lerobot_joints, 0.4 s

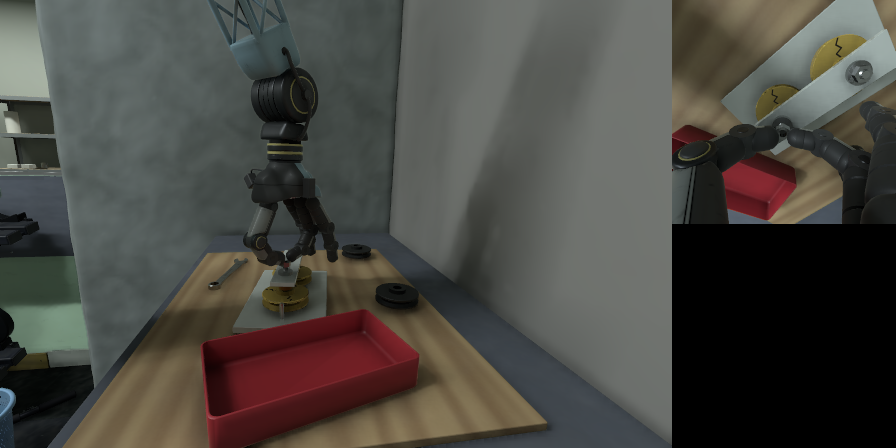R joints 1 40 24 113 -29 32 1, 632 185 111, 0 0 -100, 75 66 0, 8, tips 0 -18 158, 30 95 176, 0 14 161, -30 94 176. Torso joints 541. Camera 629 -373 299, 16 96 -21, 99 -16 2
{"j1.pos": 1.0, "j2.pos": 40.2, "j3.pos": 23.7, "j4.pos": 113.2, "j5.pos": -28.6, "j6.pos": 32.4, "j7.pos": 1.2, "grip.pos": 5, "thumb_x.pos": 0.0, "thumb_y.pos": -17.8, "thumb_z.pos": 158.1, "index_x.pos": 30.3, "index_y.pos": 94.6, "index_z.pos": 176.0, "middle_x.pos": 0.0, "middle_y.pos": 13.7, "middle_z.pos": 160.7, "ring_x.pos": -30.3, "ring_y.pos": 94.3, "ring_z.pos": 175.9, "t1.pos": 541.1}

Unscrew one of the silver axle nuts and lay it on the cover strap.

{"j1.pos": 0.9, "j2.pos": 37.9, "j3.pos": 23.3, "j4.pos": 113.2, "j5.pos": -25.5, "j6.pos": 33.9, "j7.pos": 5.0, "grip.pos": 0, "thumb_x.pos": 0.0, "thumb_y.pos": -9.6, "thumb_z.pos": 153.0, "index_x.pos": 30.3, "index_y.pos": 94.7, "index_z.pos": 175.9, "middle_x.pos": 0.0, "middle_y.pos": 0.1, "middle_z.pos": 152.5, "ring_x.pos": -30.3, "ring_y.pos": 94.4, "ring_z.pos": 175.8, "t1.pos": 541.1}
